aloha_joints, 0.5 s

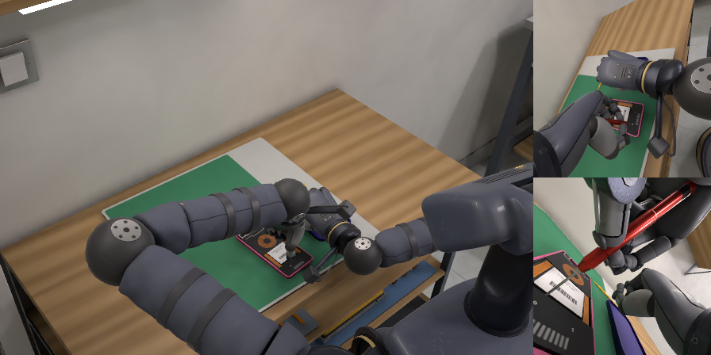R joints 65 24 -94 108 -24 -78 79, 597 5 835, 77 -5 -64, 62 31 72, 0, tips 35 65 102, 21 42 64, 5 40 64, -10 38 59, -22 38 55. L joints 108 38 -109 120 73 -62 63, 469 80 857, -14 8 -99, -90 41 16, 0, tips 18 -37 106, 18 -57 108, 6 -45 62, -10 -43 56, -22 -42 51. Torso joints 560. Base. Camera -283 470 1796, 69 -31 -66, -39 -92 2
[1.886, 0.660, -1.910, 2.097, 1.270, -1.083, 1.101, 0.00, 0.018, -0.037, 0.106, 0.018, -0.057, 0.108, 0.006, -0.045, 0.062, -0.010, -0.043, 0.056, -0.022, -0.042, 0.051, 1.127, 0.412, -1.635, 1.889, -0.411, -1.359, 1.386, 0.00, 0.035, 0.065, 0.102, 0.021, 0.042, 0.064, 0.005, 0.040, 0.064, -0.010, 0.038, 0.059, -0.022, 0.038, 0.055, 0.560, 0.000, 0.000, 0.000]

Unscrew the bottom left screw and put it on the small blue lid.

[1.769, 0.711, -1.797, 1.902, 1.777, -0.957, -0.229, 0.00, 0.018, -0.044, 0.102, 0.019, -0.051, 0.105, 0.006, -0.045, 0.062, -0.010, -0.043, 0.057, -0.021, -0.042, 0.051, 1.129, 0.412, -1.634, 1.892, -0.407, -1.361, 1.383, 0.00, 0.034, 0.065, 0.102, 0.021, 0.042, 0.065, 0.005, 0.040, 0.064, -0.010, 0.038, 0.059, -0.022, 0.037, 0.055, 0.558, 0.000, 0.000, 0.000]
